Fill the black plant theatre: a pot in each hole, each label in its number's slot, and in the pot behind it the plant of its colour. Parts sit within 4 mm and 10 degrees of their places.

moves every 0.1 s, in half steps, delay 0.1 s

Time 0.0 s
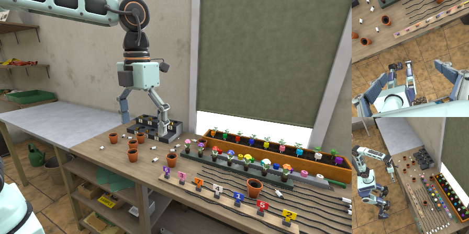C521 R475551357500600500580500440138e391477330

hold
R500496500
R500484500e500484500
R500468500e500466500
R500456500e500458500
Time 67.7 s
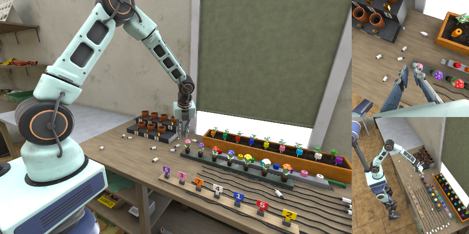C521 R511597437496595530598498518016e458469384

R555496403497466503500
R555496403499466501500
R554494405500466503500
R554494405500466503500
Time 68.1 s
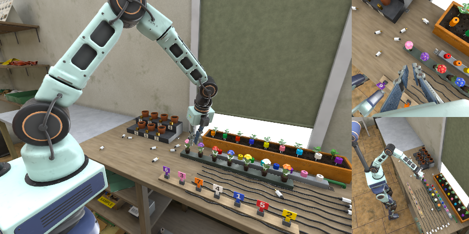C521 R523596415486595527590501543016e468472375

R555496406501466501500
R555496403503466503500
R555496403503468503500e548534468
R555496403503466503500
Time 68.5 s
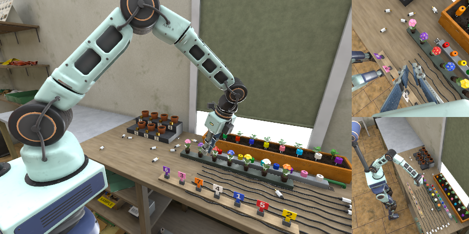C521 R533595396478594525578502562016e476476368

R553496406504466504500
R554498405504468504500
R555500406506470503500
R551510410506474503500
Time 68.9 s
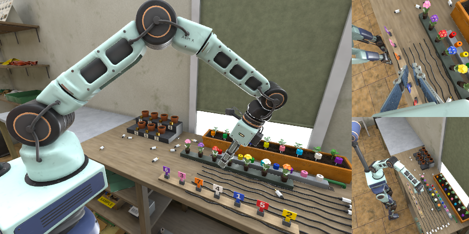C521 R545594375469593522560501580016e487486360

R548524416503482503500
R537536436501490501500
R519540469
R506532489
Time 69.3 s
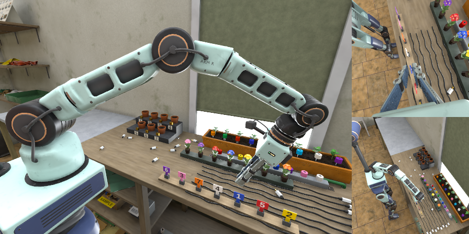C521 R554601358464591520550500587016e498502350

R501518499
R501508501
hold
hold
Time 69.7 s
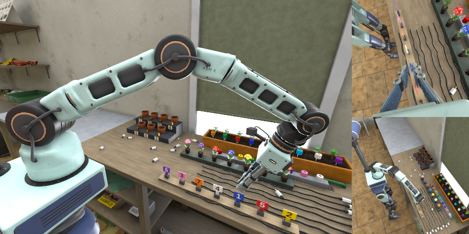C521 R554603358465591520550500587016e498504350

hold
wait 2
R496512501
R494526503
R496536501
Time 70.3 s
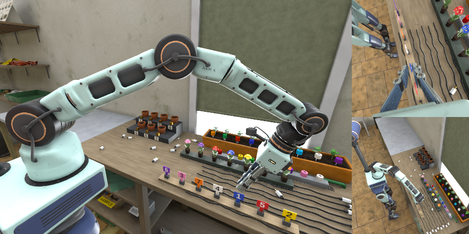C521 R554605359465591520550500587016e499504350

R500538500
R500526500
R500512500
hold
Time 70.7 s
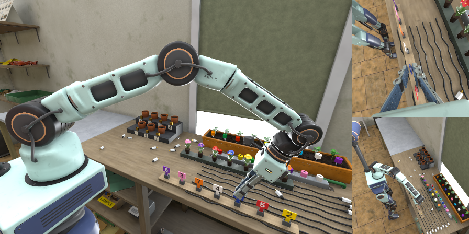C521 R554612359465591520550500587016e500507350

hold
hold
R500500500500498500484
hold
hold
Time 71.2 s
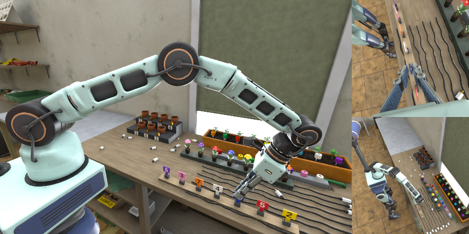C521 R553612359465591520549500587011e500507350

hold
hold
hold
R500492500
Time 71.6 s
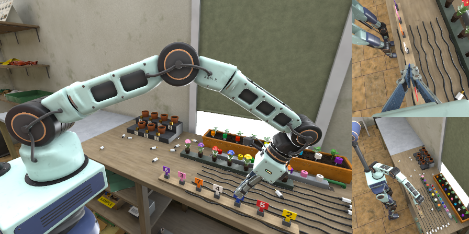C521 R553612359465591520549500587002e500507350

R500482500
R499468501
R497454506
R485450524e482462519
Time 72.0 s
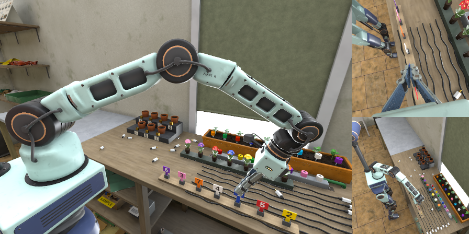C521 R553608359465591520549500587002e499505350

R467460549e472450531
R451470570e467444537
R444480583501500501500e464446537
R440488590e464452540
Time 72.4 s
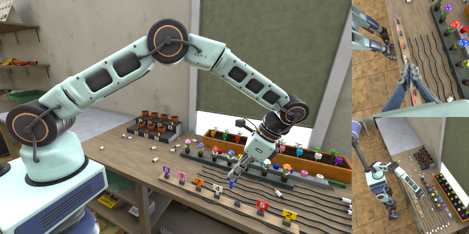C521 R546599371465592520549500587002e491491358

R439490591503500500500
R439490591
R439490588
R439492591
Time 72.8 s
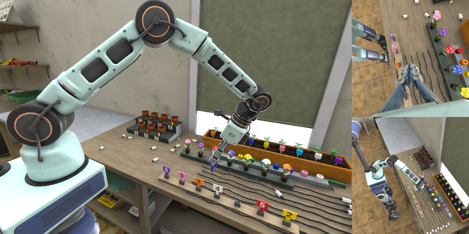C521 R532596391466591521549498587002e483482366

R440492590503500500500
R442490588
R440490587
R439490588
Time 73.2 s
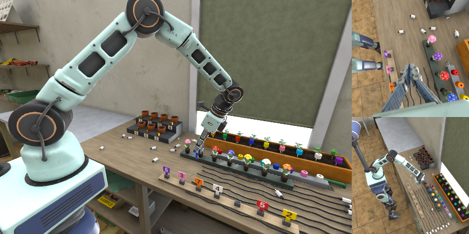C521 R519594411466591522549497587002e476477372

R439490591503500500500e465484536
R442492588
R442490588501500499500
R440490587501500499500
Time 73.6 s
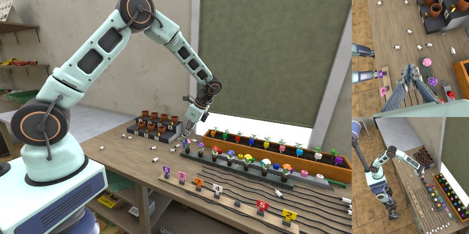C521 R506593431466591523549496587002e468474380

R440490590
R440492590503500500500
R440492590
R439490588503500500500
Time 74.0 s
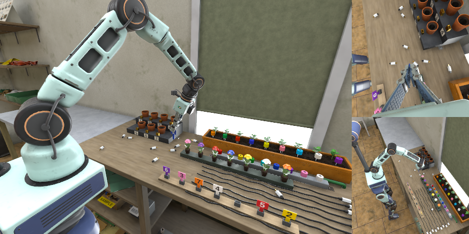C521 R493591450467591524549495587002e463474387

R442490588
R440490590504500499500e469508540
R440492587
R439490588
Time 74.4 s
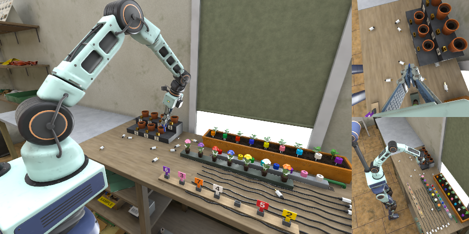C521 R480589470467591525549494587002e457476396

R440490590
R442492588503500500500
R440492590504500499500
R440492590
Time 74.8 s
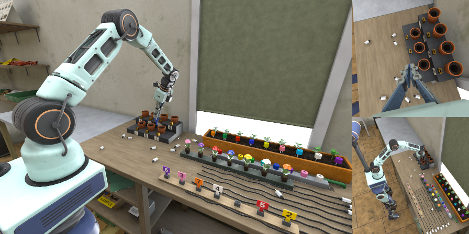C521 R467587490468591526549493587002e451481406

R442490588
R442490588503502500500
R442492588504502499500
R440492587
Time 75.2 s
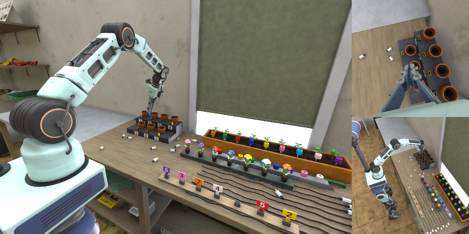C521 R455585508469591526549492587002e447487414

R440492590503500500500
R443496587503500500500
R449504581
R461512563
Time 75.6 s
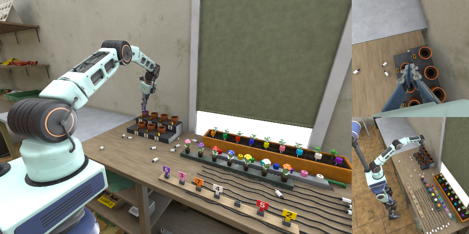C521 R441584529469591527549491587002e438507428

R478522537
R492520517
R499512507
R501506501
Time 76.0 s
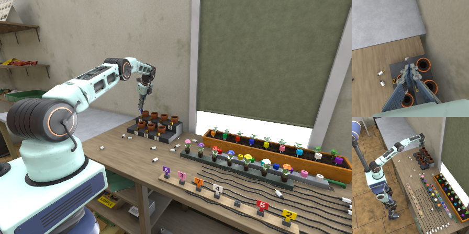C521 R436588536469591528549490587002e437516432

R501502499
hold
hold
hold
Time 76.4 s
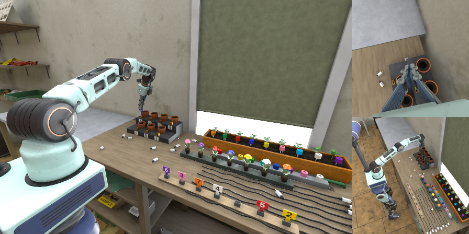C521 R436588536469591528549490587002e437515431

R497508500
R494516500
R496522501
R499522501
R500522500
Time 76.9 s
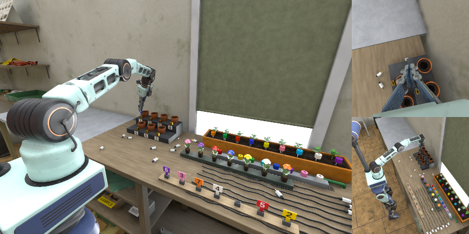C521 R436592536469591528549490587002e437517432

R500518500
R500512500
R500506500
hold
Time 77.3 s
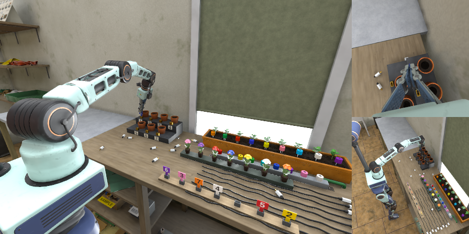C521 R436595536469591528549490587002e437517432

hold
R500502500500500500510
hold
hold
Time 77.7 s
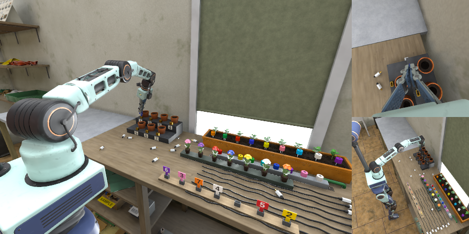C521 R436595536469591529549489586002e437517432

hold
hold
R500500500
R500494500
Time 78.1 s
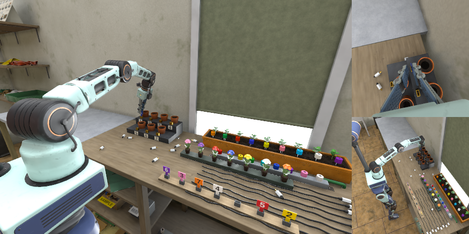C521 R435595536469591528549489587016e437517432

R500482500
R507470490
R518466476
R536470454e512428473
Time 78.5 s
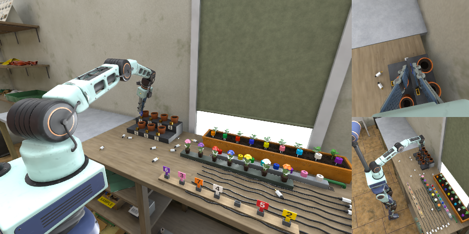C521 R437591535469591529549489586016e438511430

R551482433499500499500
R563494419497500497500
R565502416
R565506416496500499500
